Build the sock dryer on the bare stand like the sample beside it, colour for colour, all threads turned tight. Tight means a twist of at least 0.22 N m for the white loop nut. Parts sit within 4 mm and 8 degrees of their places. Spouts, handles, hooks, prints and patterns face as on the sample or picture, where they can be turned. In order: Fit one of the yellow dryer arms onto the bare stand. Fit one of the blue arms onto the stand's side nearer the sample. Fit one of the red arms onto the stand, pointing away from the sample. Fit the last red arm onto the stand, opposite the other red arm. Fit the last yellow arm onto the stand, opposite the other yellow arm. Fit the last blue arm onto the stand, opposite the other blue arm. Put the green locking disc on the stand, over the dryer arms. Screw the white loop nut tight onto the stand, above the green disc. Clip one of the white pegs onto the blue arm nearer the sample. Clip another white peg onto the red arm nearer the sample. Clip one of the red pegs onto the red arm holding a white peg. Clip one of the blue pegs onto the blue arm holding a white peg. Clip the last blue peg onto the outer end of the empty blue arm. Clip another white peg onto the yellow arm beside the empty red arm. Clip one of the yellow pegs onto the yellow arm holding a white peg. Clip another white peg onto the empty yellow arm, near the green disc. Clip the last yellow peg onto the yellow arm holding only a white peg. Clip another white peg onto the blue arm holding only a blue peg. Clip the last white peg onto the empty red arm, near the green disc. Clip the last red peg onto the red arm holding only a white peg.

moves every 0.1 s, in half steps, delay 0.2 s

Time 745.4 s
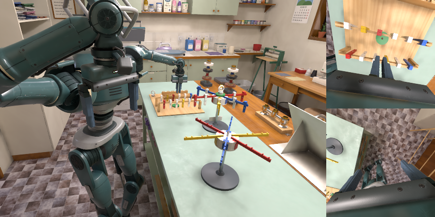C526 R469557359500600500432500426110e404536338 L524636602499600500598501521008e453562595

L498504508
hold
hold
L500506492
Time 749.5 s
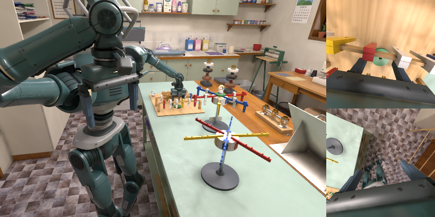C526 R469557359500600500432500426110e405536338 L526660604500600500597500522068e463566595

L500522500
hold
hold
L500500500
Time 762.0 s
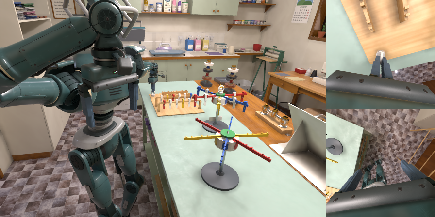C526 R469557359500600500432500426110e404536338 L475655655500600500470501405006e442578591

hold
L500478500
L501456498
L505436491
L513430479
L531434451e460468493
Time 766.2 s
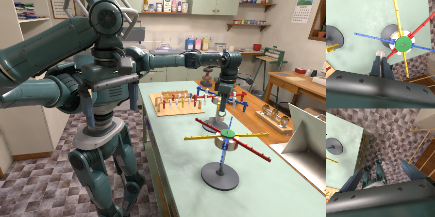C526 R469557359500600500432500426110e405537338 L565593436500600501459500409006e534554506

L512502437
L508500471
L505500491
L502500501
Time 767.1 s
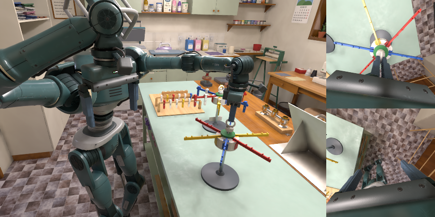C526 R469557359500600500432500426110e405537338 L567594425501600500459500409006e530552489

L498510499499500502500
L500510500
L500512500
hold
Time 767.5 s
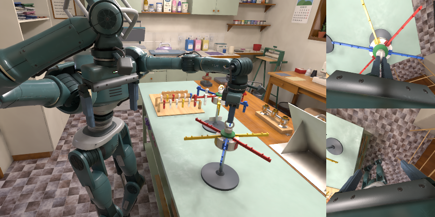C526 R468557359500600500432500426110e405537338 L566596425500600500458499409006e530554489

hold
hold
L498506499
L500504500
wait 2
L501506498
L500508500
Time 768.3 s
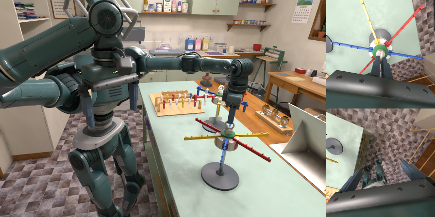C526 R468557359500600500432500426110e405537338 L566596425500600500458499409006e530554489

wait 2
L498506499
L498504501
L496504501
L495504503
L495506503
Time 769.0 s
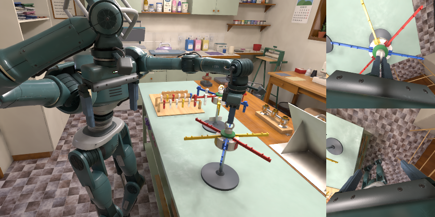C526 R469557359500600500432500426110e405537338 L566596425500600499458499409006e530554489

L496508501
hold
hold
hold
L496506501
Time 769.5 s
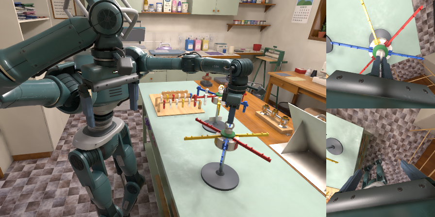C526 R469557359500600500432500426110e405537338 L566596425500600499458499409006e530554490

L498504499
L496504499
L497504497
L497506497
L496508499
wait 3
L498506499
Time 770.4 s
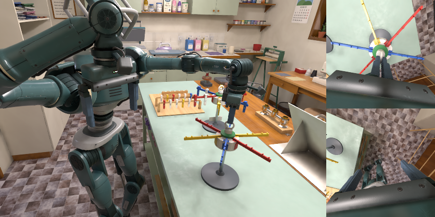C526 R468557359500600500432500426110e405537338 L566596425500600499458499409006e530554489

L499504502
hold
L499504504
L499506504
L499508502
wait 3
L499506502
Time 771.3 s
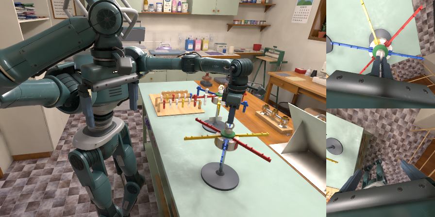C526 R468557359500600500432500426110e405537338 L566596425500600499458499409006e530554489

L500504500
L502504499
hold
L502506499
L502508499
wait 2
L500506500
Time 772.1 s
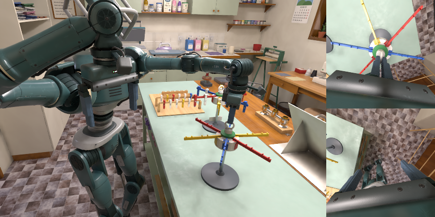C526 R468557359500600500432500426110e405537338 L566596425500600499458499409006e530554489

L495504503
L493504502
L493504504
L493506502
L493508502
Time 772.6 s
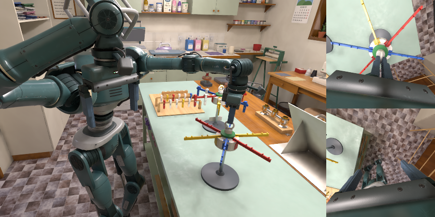C526 R469557359500600500432500426110e405537338 L566596425500600499458499409006e530554490

hold
hold
L498506501
L500504500502508501500
L498504499502544501500
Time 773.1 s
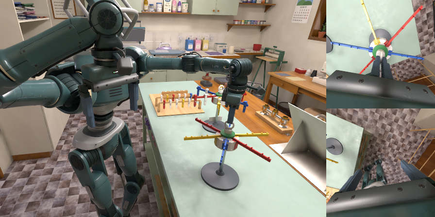C526 R469557359500600500432500426110e405537338 L566596425500600499458499409006e530554490

L498504499502584501500
L498504501500604500500
L498504501500610500500
L498504501500612500500
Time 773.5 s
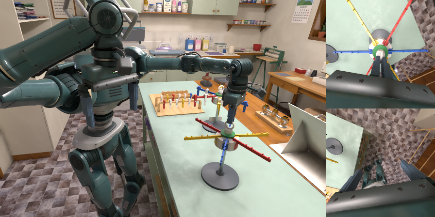C526 R469557359500600500432500426110e405537338 L566596425500600500427500432006e530553489

L498504501502610501500
L499504502502612501500
L499504502500610500500
L499504502500610500500
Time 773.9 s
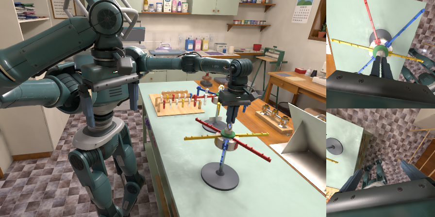C526 R469557359500600500432500426110e405537338 L566596425500600499400500504006e530553490

L499504502502610501500
L499504502502612501500
L499504502502610501500
L499504502500612500500
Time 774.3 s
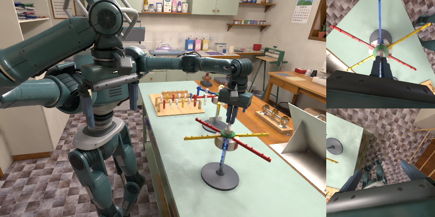C526 R468557359500600500432500426110e405537338 L566596425500600499433501574006e530553490

L499504502500612500500
L501504502500610500500
L501504502502610501500
L501504502500610500500
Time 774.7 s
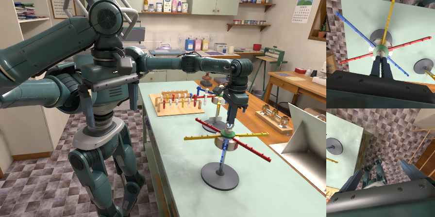C526 R468557359500600500432500426110e405537338 L566596425500600499506501600006e530553490

L501504502500604500500
L502502501500566500500
hold
hold
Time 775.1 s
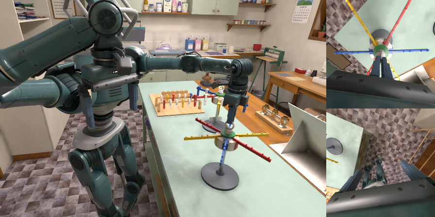C526 R468557359500600500432500426110e405537338 L566596425499600499572501570006e530553489

hold
L501500502
L501496502
hold
hold
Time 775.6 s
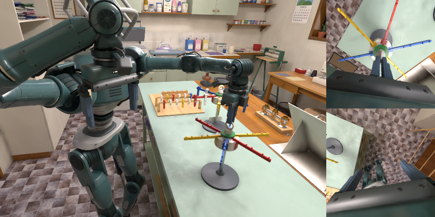C526 R469557359500600500432500426110e405537338 L566596425499600499575501566006e530553490

L502496501501500498540
L502496501501500498540
L498498499500502500540
L498500499
hold
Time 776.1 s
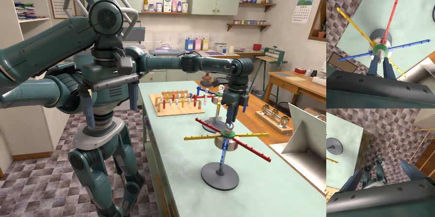C526 R469557359500600500432500426110e405537338 L566595425500600499575501566025e530553490

hold
hold
hold
L500500500500492500500
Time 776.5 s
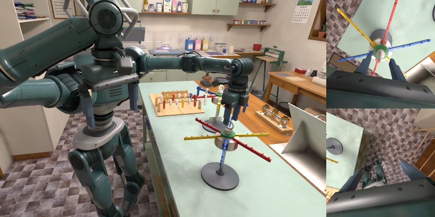C526 R469557359500600500432500426110e405537338 L566595425499600499575501566051e530553490

L500504500500450500500
L500508500502406501500
L500510500502384501500
L499510498500382500500
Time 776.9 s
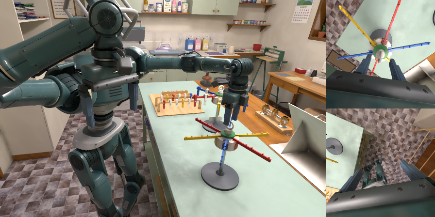C526 R469557359500600500432500426110e405537338 L566596425499600499558501582051e530553489

L500510500500378500500
L500510500500380500500
L500510500500378500500
L501510498500378500500
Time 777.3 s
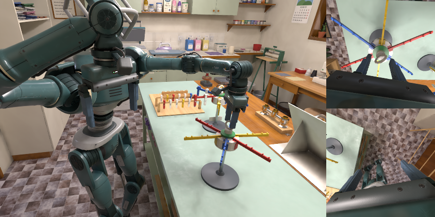C526 R469557359500600500432500426110e405537338 L566598425499600500465500594051e530554490

L500508500500380500500
L500508500500380500500
L500510500502380501500
L500510500502378501500
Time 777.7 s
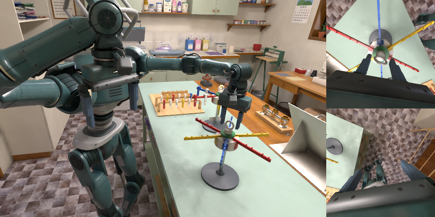C526 R469557359500600500432500426110e405537338 L566600425500600499410500543051e530555490

L500510500500380500500
L500510500500380500500
L500510500500380500500
L500510500500380500500
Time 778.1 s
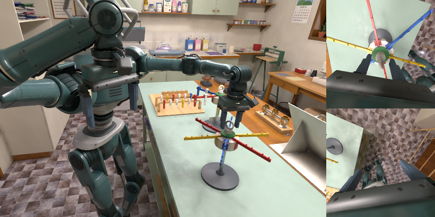C526 R468557359500600500432500426110e405537338 L566602425500600500409499458051e531556490

L500510500502378501500
L500510500502380501500e499512496
Re497494503 L500510500500380500500
L500510500500380500500
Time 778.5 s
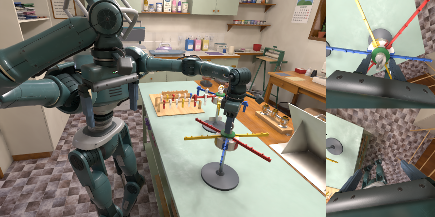C526 R469557359500600500432500426110e405537338 L566604425499600500473500404051e531558490

L499506502500380500500
L498504499502380501500
L500502500502378501500
L500500500500380500500
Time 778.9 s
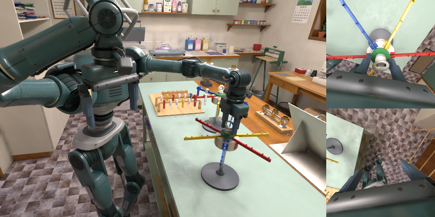C526 R469557359500600500432500426110e404536339 L566606425499600500557500418051e531559490

L499500502500380500500
L500500500500388500500
L500500500500428500500
L498500499500472500500
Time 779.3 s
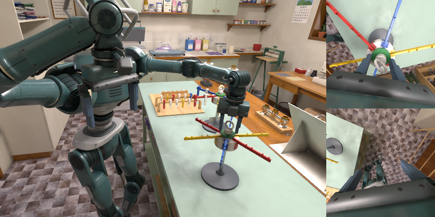C526 R469557359500600500432500426110e404536339 L566606425499600499600501490051e531559491

hold
L500500500
L500500500500502500467
hold
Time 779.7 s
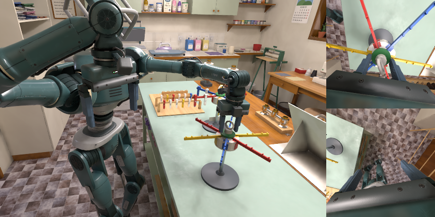C526 R469557359500600500432500426110e404536339 L566606425500600499599501512051e531560491

L500500500500500500500
hold
hold
hold
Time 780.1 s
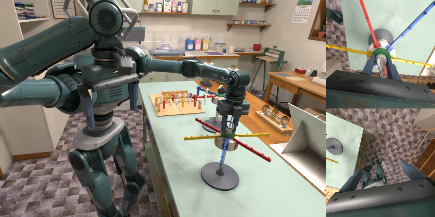C526 R469557359500600500432500426110e404536339 L566606425500600499599500512029e531560491

L498500499500508500500
L498500499500546500500
L498500499500588500500
L498500499500610500500
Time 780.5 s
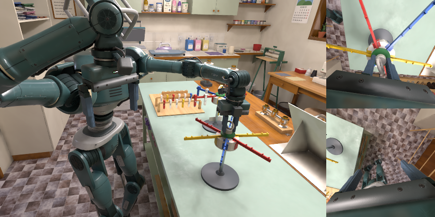C526 R469557359500600500432500426110e404536339 L566606425500600499600500507029e531559491

L498500499500614500500
L498500499500616500500
L498500499500616500500
L498500499500616500500
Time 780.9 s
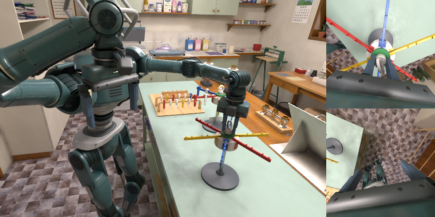C526 R469557359500600500432500426110e404536339 L566606425500600500569500428029e531559490

L498500499500616500500
L498500499500616500500
L498500499500618500500
L498500499500618500500
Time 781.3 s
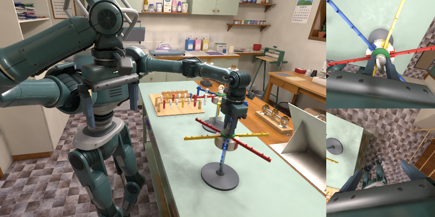C526 R469557359500600500432500426110e404536339 L566606425500600500505500400029e531559490

L498500499500614500500
L498500499499616502500
L498500499499616502500
L498500499498614499500
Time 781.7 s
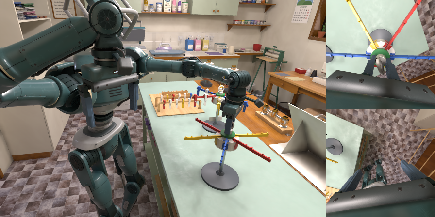C526 R469557359500600500432500426110e404536339 L566606425500600500429500430029e531559490

L498500501498614501500
L498500501499614502500
L498500501500614500500
L498500501500614500500
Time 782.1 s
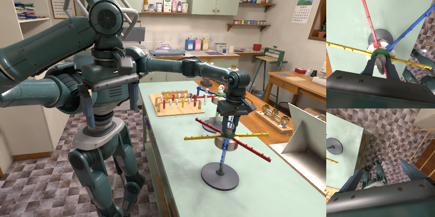C526 R469557359500600500432500426110e404536339 L566606425500600500400500505029e531558490

L498500501500614500500
L498500501500614500500
L498500501500614500500
L500500500500614500500
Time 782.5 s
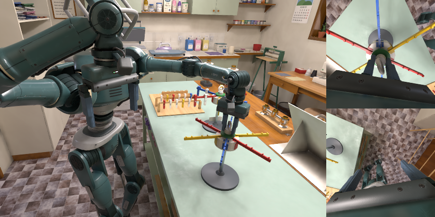C526 R469557359500600500432500426110e404536339 L566606425500600499445500583029e531558491

L500500500500606500500
L500500500500568500500
hold
L500500500500504500500
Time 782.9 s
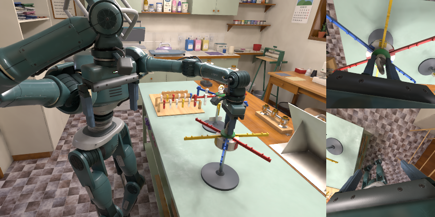C526 R469557359500600500432500426110e404536339 L566606425500600500511500599029e531558491

hold
L500500500500500500523
hold
hold
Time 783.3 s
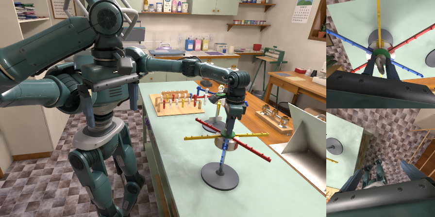C526 R469557359500600500432500426110e404536339 L566606425500600500513500599030e531558491

hold
L500500500500492500500
L500500500500454500500
L500500500500410500500
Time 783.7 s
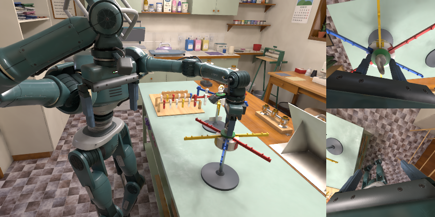C526 R469557359500600500432500426110e404536339 L566606425500600500512500599052e531558491

L500500500500388500500
L500500500500384500500
L500500500500384500500
L500500500500382500500
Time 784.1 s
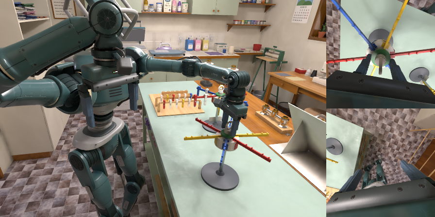C526 R469557359500600500432500426110e404536339 L566606425500600500451500587052e531558491

L500500500500382500500
L500500500500382500500
L500500500500382500500
L500500500500382500500
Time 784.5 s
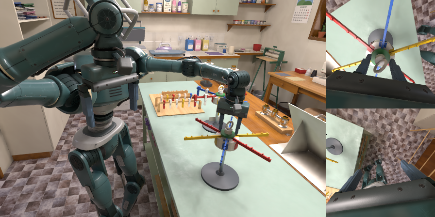C526 R469557359500600500432500426110e404536339 L566606425500600500402500521052e531558491

L500500500500384500500
L500500500500384500500
L502500501500384500500
L502500501502384501500
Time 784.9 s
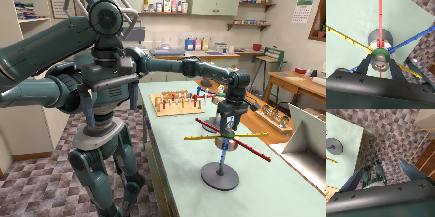C526 R469557359500600500432500426110e404536339 L566606425500600500420500440052e531558491

L500500500501384502500
L498500499500382500500e501510498
L500500500500382500500
L500500500500384500500
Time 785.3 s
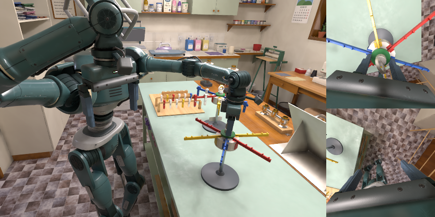C526 R469557359500600500432500426110e404537339 L566606425499600500492500400052e531559490

L500498500500384500500
L500500500502392501500
L500500500502430501500
L500500500500474500500
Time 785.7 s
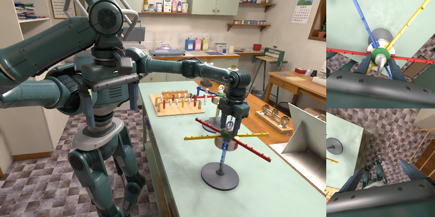C526 R468557359500600500432500426110e405537339 L566606425499600499569500428052e531560490

hold
hold
L500500500500500500466
hold
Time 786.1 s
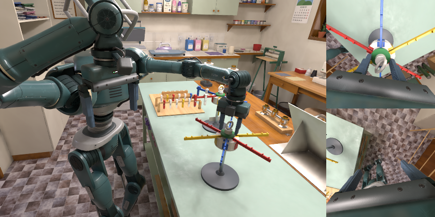C526 R469557359500600500432500426110e405537339 L566606425499600500583500444052e531560490

hold
hold
hold
hold
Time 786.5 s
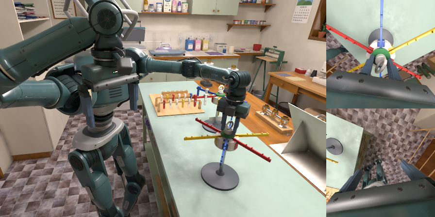C526 R469557359500600500432500426110e405537339 L566606425499600500583500444030e531560490

L498500499500508500500
L498500499500546500500
L500500500500588500500
L500502500500610500500
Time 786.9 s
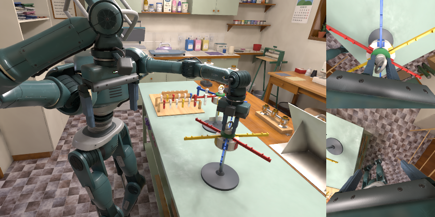C526 R469557359500600500432500426110e405537339 L566606425499600500574500433029e531560490

L498502499500614500500
L498502499500616500500
L498502499498614499500
L498500499498616499500
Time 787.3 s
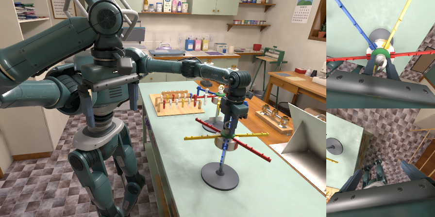C526 R469557359500600500432500426110e405537339 L566606425499600500514500401029e531559490

L498500499500614500500
L498500499499616502500
L498500499499616502500
L498500499499614502500
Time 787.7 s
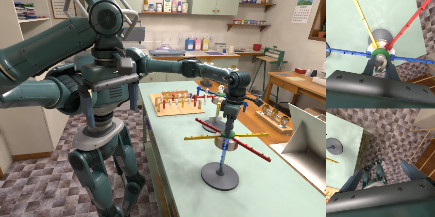C526 R469557359500600500432500426110e405537339 L566606425500600500436500423029e531559490

L498500499498616501500
L498500499498614501500
L498500499499614502500
L498500499500616500500
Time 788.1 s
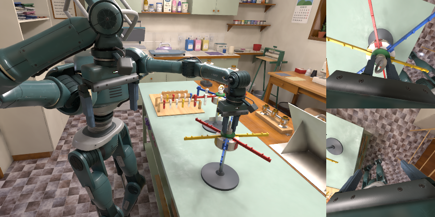C526 R469557359500600500432500426110e405537339 L566606425500600500400500496029e531559490

L498500499500616500500
L498500499499616502500
L498500499500616500500
L498500499500614500500
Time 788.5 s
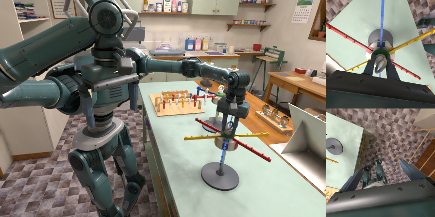C526 R469557359500600500432500426110e405537339 L566606425500600500437500578029e531559490

L498500499500614500500
L498500499500616500500
L498500499499616502500
L498500499499614502500
